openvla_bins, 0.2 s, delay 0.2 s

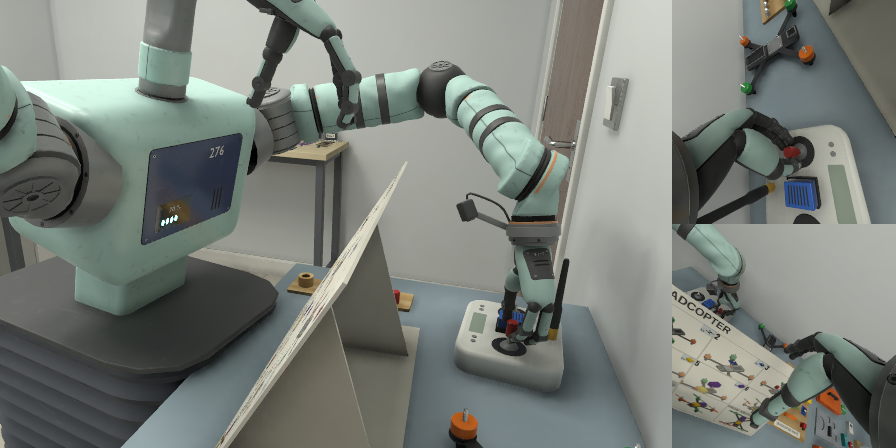R -34 -111 465, -11 93 35, 90 25 -37, 81, tips 13 -10 103, 18 89 104, 3 90 105. L 238 136 665, -11 78 62, -20 -63 75, 20, tips 12 -23 104, 20 -56 105, 5 -56 105. Base. Camera 402, 4 -95 -32

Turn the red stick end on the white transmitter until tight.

128 128 128 128 128 128 255 128 128 128 128 128 128 128 128 128 129 128 128 131 50 102 55 128 126 128 128 130 128 128 129 128 128 128 128
